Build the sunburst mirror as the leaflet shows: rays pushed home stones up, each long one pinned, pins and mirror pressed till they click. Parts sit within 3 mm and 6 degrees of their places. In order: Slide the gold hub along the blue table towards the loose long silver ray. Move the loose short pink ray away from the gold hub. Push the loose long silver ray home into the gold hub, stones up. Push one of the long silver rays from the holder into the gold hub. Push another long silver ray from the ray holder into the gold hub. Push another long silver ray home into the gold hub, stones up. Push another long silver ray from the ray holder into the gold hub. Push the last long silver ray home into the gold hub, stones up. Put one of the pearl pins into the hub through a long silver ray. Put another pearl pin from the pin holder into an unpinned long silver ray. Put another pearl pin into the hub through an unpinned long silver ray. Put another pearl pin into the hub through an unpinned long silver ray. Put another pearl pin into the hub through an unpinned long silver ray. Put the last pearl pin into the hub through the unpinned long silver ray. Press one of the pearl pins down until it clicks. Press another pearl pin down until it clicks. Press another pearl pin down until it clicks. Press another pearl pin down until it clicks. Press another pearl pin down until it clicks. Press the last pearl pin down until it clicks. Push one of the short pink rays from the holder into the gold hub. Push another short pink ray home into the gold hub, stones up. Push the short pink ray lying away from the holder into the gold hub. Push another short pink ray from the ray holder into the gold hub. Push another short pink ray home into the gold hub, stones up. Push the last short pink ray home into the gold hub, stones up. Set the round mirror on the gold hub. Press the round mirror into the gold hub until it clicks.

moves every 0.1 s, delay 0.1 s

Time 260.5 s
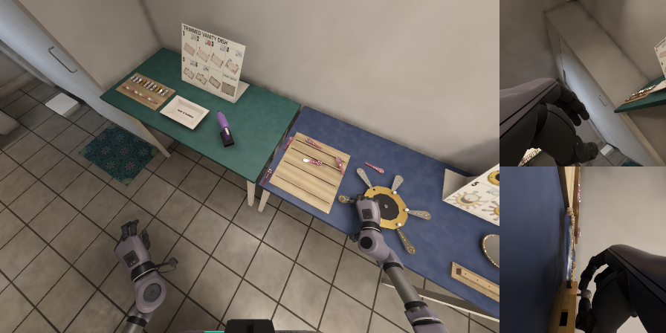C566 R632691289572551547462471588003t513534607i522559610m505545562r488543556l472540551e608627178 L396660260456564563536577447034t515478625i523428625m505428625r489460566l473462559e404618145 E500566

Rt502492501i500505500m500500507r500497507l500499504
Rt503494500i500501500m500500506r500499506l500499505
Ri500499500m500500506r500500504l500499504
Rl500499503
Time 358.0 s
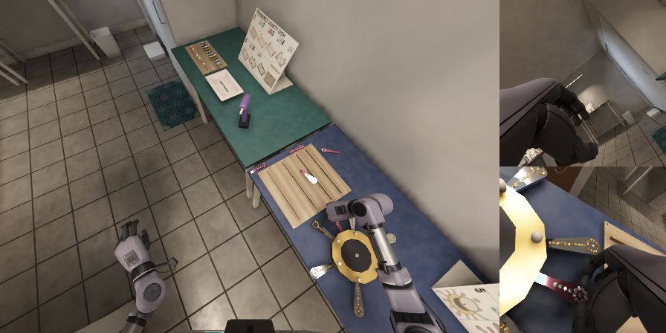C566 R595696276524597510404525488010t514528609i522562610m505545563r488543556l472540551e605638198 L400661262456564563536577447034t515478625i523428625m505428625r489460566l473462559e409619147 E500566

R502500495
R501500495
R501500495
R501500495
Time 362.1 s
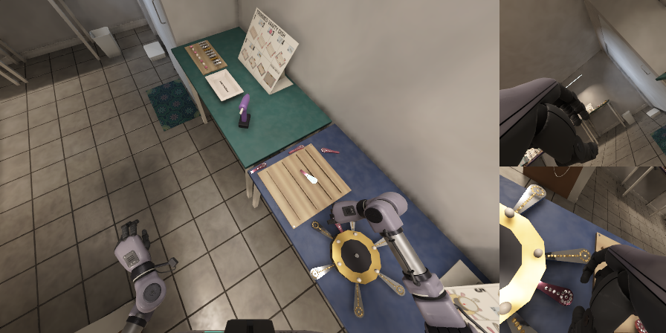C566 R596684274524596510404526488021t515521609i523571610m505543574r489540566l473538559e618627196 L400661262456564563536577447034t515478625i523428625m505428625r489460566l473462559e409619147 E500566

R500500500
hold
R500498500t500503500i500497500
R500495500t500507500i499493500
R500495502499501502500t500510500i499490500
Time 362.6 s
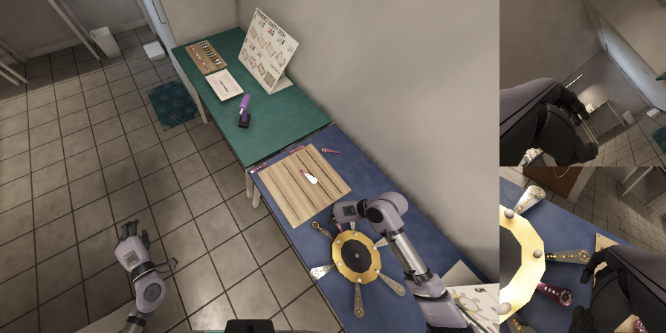C566 R596684274524597510404525488018t515523609i523569610m505543574r489540566l473538559e618626196 L400661262456564563536577447034t515478625i523428625m505428625r489460566l473462559e409619147 E500566

R499499504497501506500t500509500i499495500
R499504507496502510500t500502500i500499500
R499509510494503513500t501499498i500496498m500500499r500500499
R499510510494503513500t500494500i500498500m500500501r500500501
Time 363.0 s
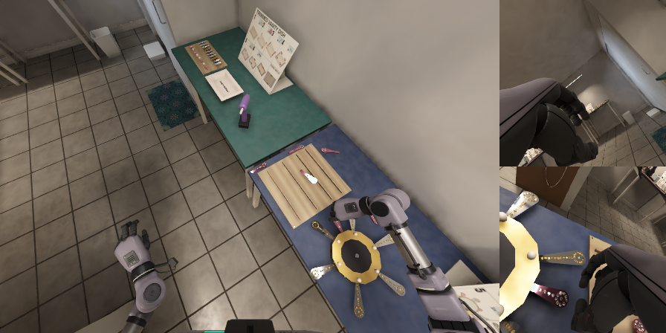C566 R595684276514599505402514489007t515531609i522562610m505543574r489540566l473538559e619625199 L400661262456564563536577447034t515478625i523428625m505428625r489460566l473462559e409619147 E500566

R498507508497502510500t500499500m500500501
R499504504498501506500t500503501r500500501
Rt501508497i500494497m500500498r500500498l500500499
Rt500501500i500499500m500500499r500500499l500500501
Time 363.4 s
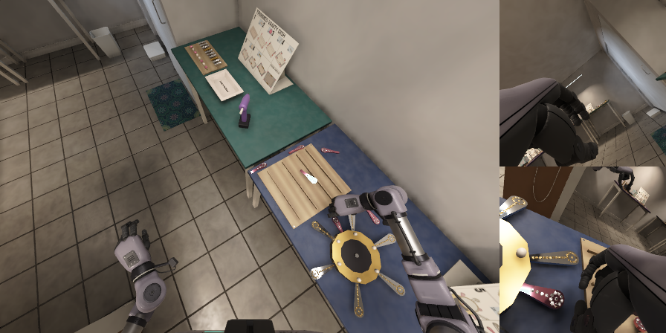C566 R594687278500600499400500491006t516531609i522560609m505543575r489540566l473538559e617628204 L400661262456564563536577447034t515478625i523428625m505428625r489460566l473462559e409619147 E500566

Rt500501500i500499500
Rt499499501i500503501m500500501r500500501l500500501
R500504500i500502501
R500511500501499500500
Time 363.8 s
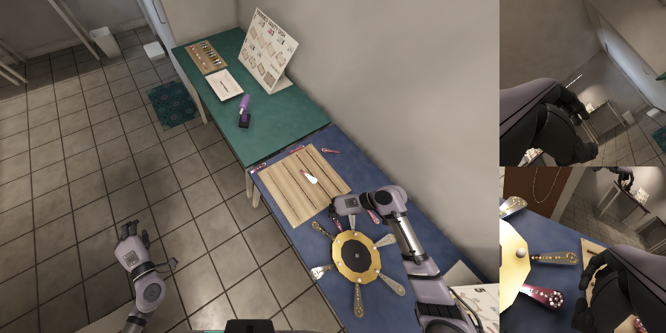C566 R594687278501600499400501491003t516533608i522559609m505543574r489540566l473538560e617629205 L400661262456564563536577447034t515478625i523428625m505428625r489460566l473462559e409619147 E500566

R500517500
R501520500
R501518500
R500515499
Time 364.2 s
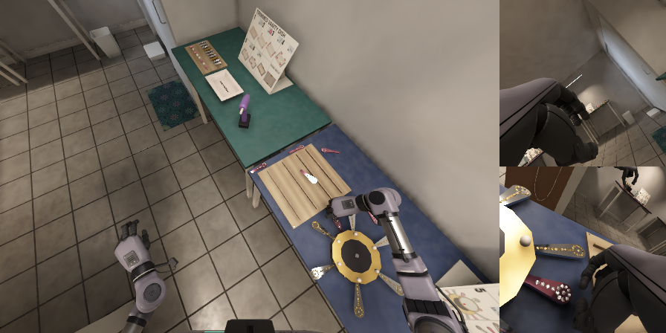C566 R594695278500600500400500491004t515533608i522560610m505543574r489540566l473538560e612633205 L400661262456564563536577447034t515478625i523428625m505428625r489460566l473462559e409619147 E500566

R500510499500500500500
R499504500
hold
hold
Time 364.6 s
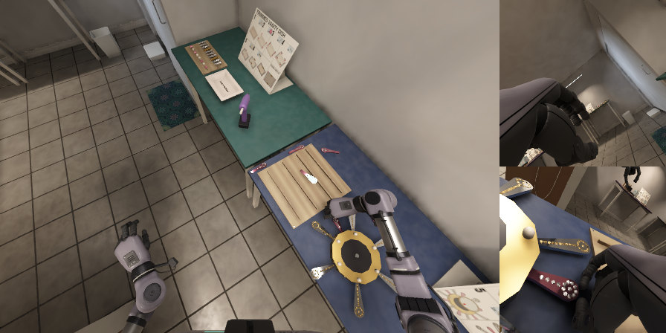C566 R594698278500600500400500491004t515533608i522560610m505543574r489540566l473538560e609635206 L400661262456564563536577447034t515478625i523428625m505428625r489460566l473462559e409619147 E500566

hold
R501500499
R502500498
R502500497
R502500496
R502501496
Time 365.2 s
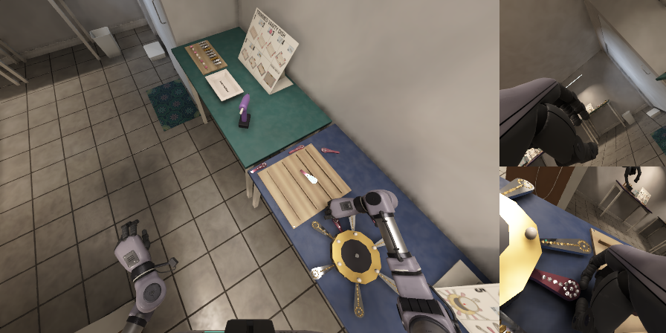C566 R595698277500600500400500491004t515533608i522560610m505543574r489540566l473538560e610635205 L400661262456564563536577447034t515478625i523428625m505428625r489460566l473462559e409619147 E500566

R501501496
R501500496
R502500496
R502500497
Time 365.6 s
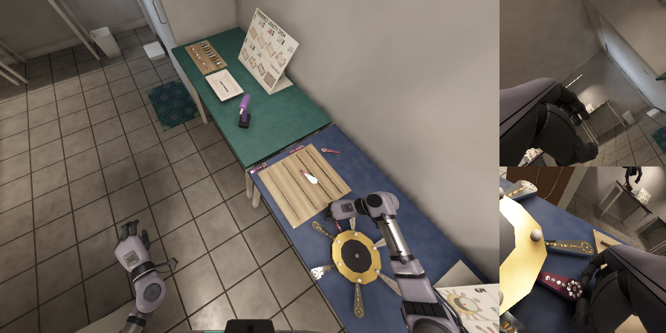C566 R595698276500600500400500491004t515532608i522560610m505543574r489540566l473538560e611633203 L400661262456564563536577447034t515478625i523428625m505428625r489460566l473462559e409619147 E500566

hold
hold
R498499502
R497496505i500500499
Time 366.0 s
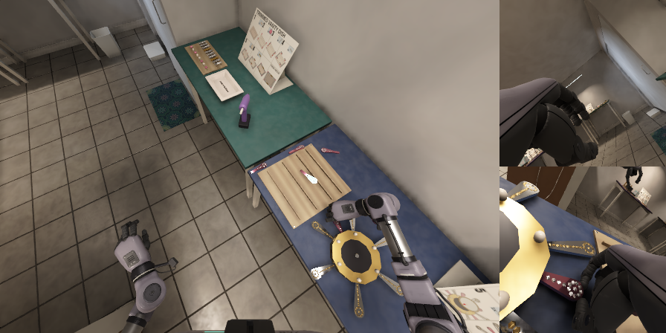C566 R596698275500600500400500491004t515532608i522560610m505543574r489540566l473538560e612633203 L400661262456564563536577447034t515478625i523428625m505428625r489460566l473462559e409619147 E500566

R498486504
R499476502
R500475500
R500480500
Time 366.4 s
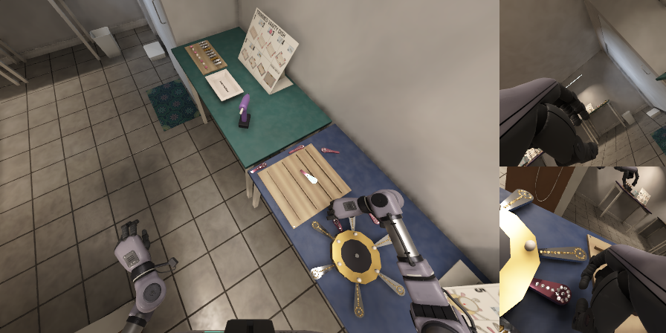C566 R595691277501600500400501491004t515532608i522560609m505543574r489540566l473538560e615630203 L400661262456564563536577447034t515478625i523428625m505428625r489460566l473462559e409619147 E500566

R500489500
hold
hold
hold
hold
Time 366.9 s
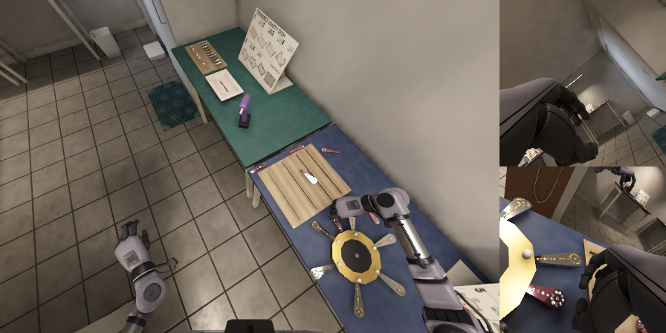C566 R595687276500600500400500491004t515532608i522560609m505543574r489540566l473538560e619626203 L400661262456564563536577447034t515478625i523428625m505428625r489460566l473462559e409619147 E500566

R500492500t500496500i500504500
R500485502500501500500t501493500i501508500
R500487512500508499500t500491501i501509501
R498493525501517498500
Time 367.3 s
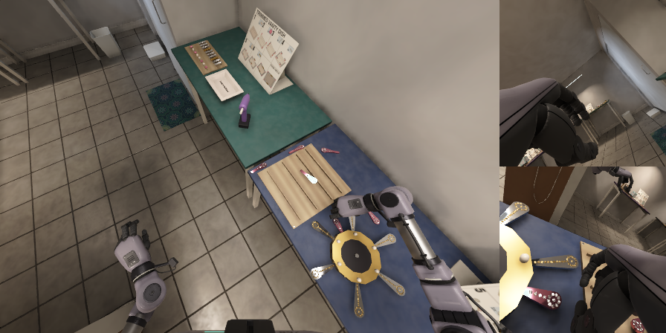C566 R595683277501600500400501493012t516528608i523566609m505543574r489540566l473538560e621624203 L400661262456564563536577447034t515478625i523428625m505428625r489460566l473462559e409619147 E500566

R497498540501527497500t500497500
R498500552501535495500
R497501558501538494500
R497501560501540494500
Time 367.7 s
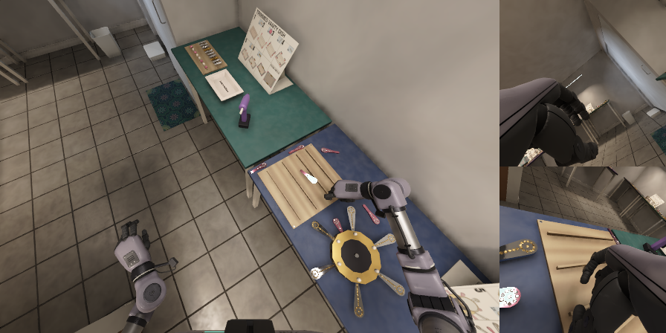C566 R594682296506600499407506536018t516523608i523570610m505543574r489540566l473538560e615630209 L400661262456564563536577447034t515478625i523428625m505428625r489460566l473462559e409619147 E500566

R497501560500539494500
R497501560499540494500
R497501559498539494500
R497501554497535495500
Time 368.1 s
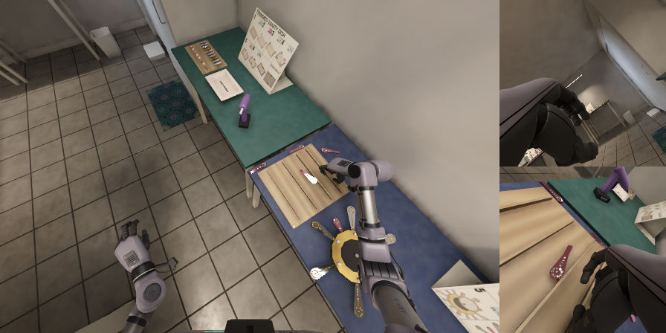C566 R594683322511599492444513582018t516523608i523570610m505543574r489540566l473538560e593642226 L400661262456564563536577447034t515478625i523428625m505428625r489460566l473462559e409619147 E500566

R498500541498526496500
R499500525499517496500
R500501511
R499501503500503499500
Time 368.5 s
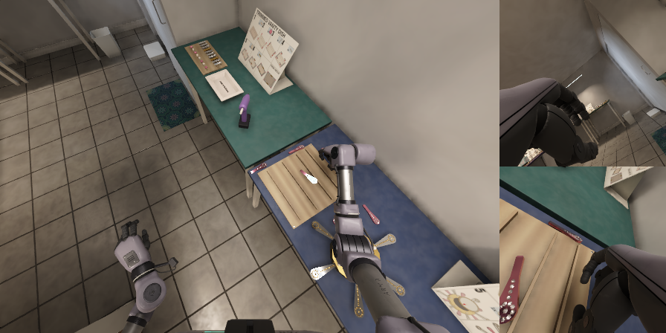C566 R593683337511598484476518595018t516523608i523570610m505543574r489540566l473538560e577641244 L400661262456564563536577447034t515478625i523428625m505428625r489460566l473462559e409619147 E500566

R500500500
hold
B501501500
B508505500
B520512501
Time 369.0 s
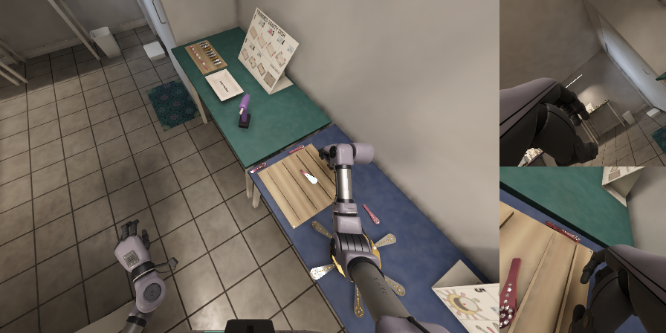C566 R593683338511598484477518596018t516523608i523570610m505543574r489540566l473538560e576641245 L400661262456564563536577447034t515478625i523428625m505428625r489460566l473462559e409619147 E500566

B533519501
B542525501
B545527501
B544527501
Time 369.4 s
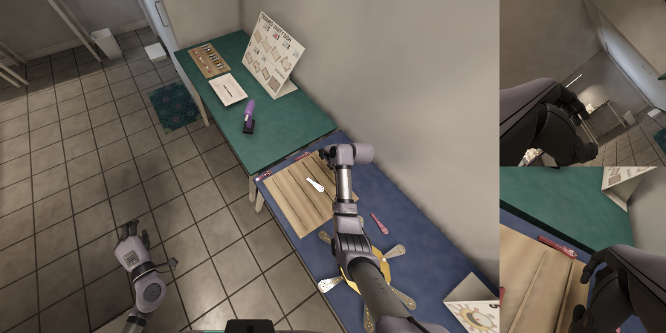C566 R589681340511598484477518596018t516523608i523570610m505543574r489540566l473538560e572639248 L396659265456564563536577447034t515478625i523428625m505428625r489460566l473462559e405617150 E500566

B537523501
B525515501
B511507501
hold
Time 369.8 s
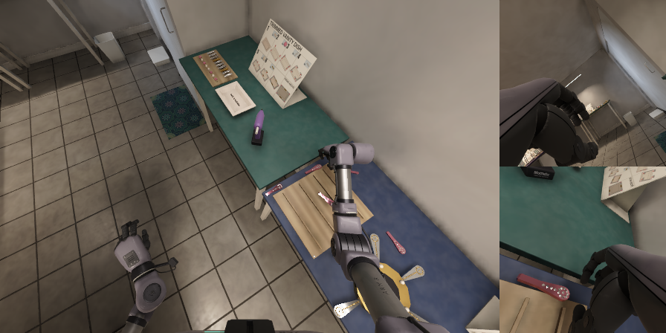C566 R589678341511598484476518596018t516523608i523570610m505543574r489540566l473538560e573637248 L397657263455564563537577448034t515478625i523428625m505428625r489460566l473462559e407615148 E500566

hold
hold
hold
hold
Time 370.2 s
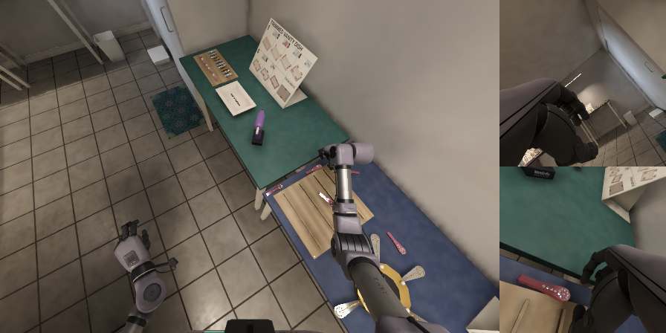C566 R593681337511598484476518595018t516523608i523570610m505543574r489540566l473538560e577639245 L401659260456564563537577448034t515478625i523428625m505428625r489460566l473462559e411617145 E500566

hold
R496508500
R491518500
R488525499500499499500
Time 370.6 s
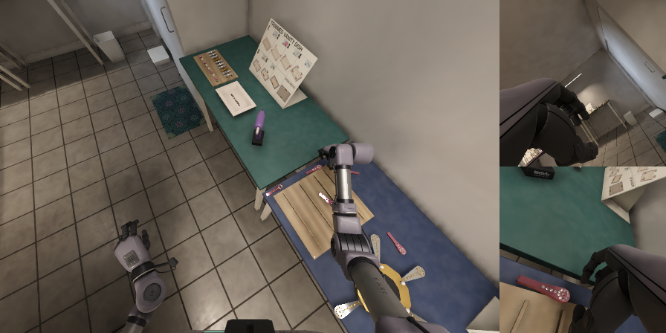C566 R593682338511598484476518596018t516523608i523570610m505543574r489540566l473538560e577640245 L401659260456564563537577448034t515478625i523428625m505428625r489460566l473462559e411617145 E500566

R489526500
R495523499
R499518498
R501510498
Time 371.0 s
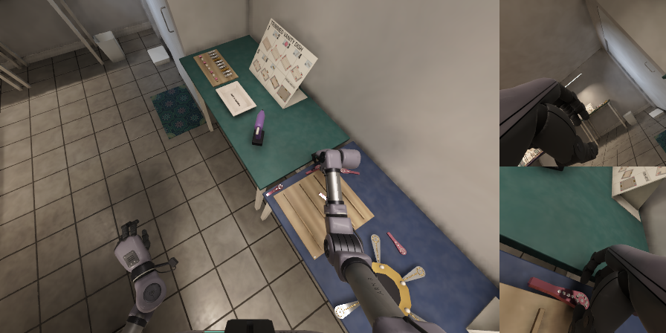C566 R589693337512598484476518595018t516523608i523570610m505543574r489540566l473538560e572641244 L401659260456564563537577448034t515478625i523428625m505428625r489460566l473462559e411617145 E500566

hold
hold
hold
R501501499
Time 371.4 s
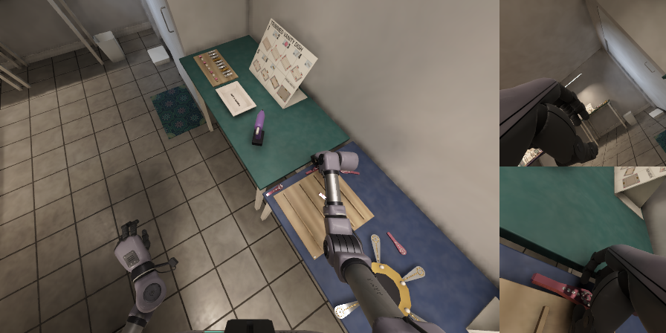C566 R589695337512598484476518595018t516523608i523570610m505543574r489540566l473538560e572641244 L401659260456564563537577448034t515478625i523428625m505428625r489460566l473462559e411617145 E500566

R501502499499500500500
R501503499
R501503500
R501503500
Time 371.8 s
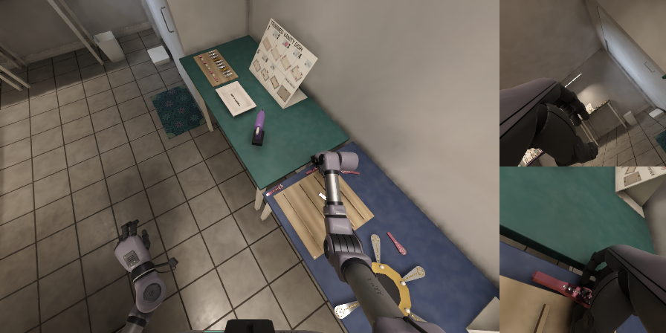C566 R589696337512598484476519595018t516523608i523569610m505543574r489540566l473538560e572641244 L401659260456564563537577448034t515478625i523428625m505428625r489460566l473462559e411617145 E500566

R500500499
R500499499i500502501
hold
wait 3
Rt500503500i500497500
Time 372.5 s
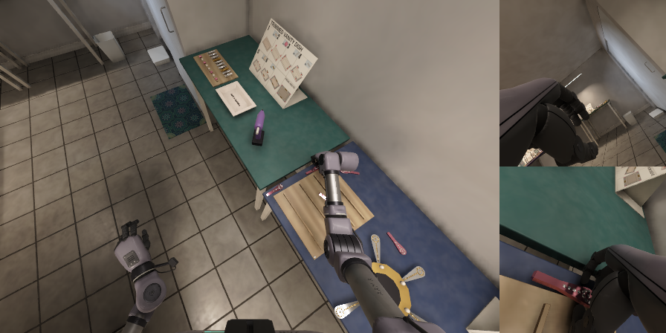C566 R589696336512598484476519595019t516523608i523570610m505543574r489540566l473538560e572641244 L401659260456564563537577448034t515478625i523428625m505428625r489460566l473462559e411617145 E500566

Rt500505500i500495500
Ri500495500
Ri500495500
Ri500495500
Rt500501500i500495500
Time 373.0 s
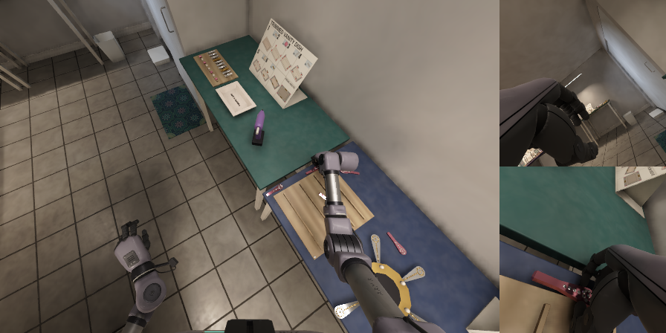C566 R589696337512598484476519595011t516528608i522565610m505543574r489540566l473538560e572641244 L401659260456564563537577448034t515478625i523428625m505428625r489460566l473462559e411617145 E500566

R500501500t500500499i500497498
Rt500502499i500497498m500500498r500500498l500500498
R500502499t500505499i499495498
Rt500506499m500500497r500500497l500500498
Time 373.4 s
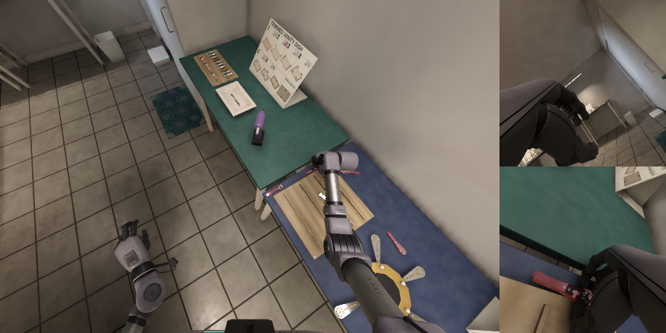C566 R589696337512598484476519595011t516527608i522562609m505543574r489540566l473538559e572641244 L401659260456564563537577448034t515478625i523428625m505428625r489460566l473462559e411617145 E500566

Ri500494498l500500498
Rt501507498i500494497m500500498r500501498
Rt501508498i499493497m500500498r500501498l500501498
Ri499492497m500500498
Rt501509497i499491496
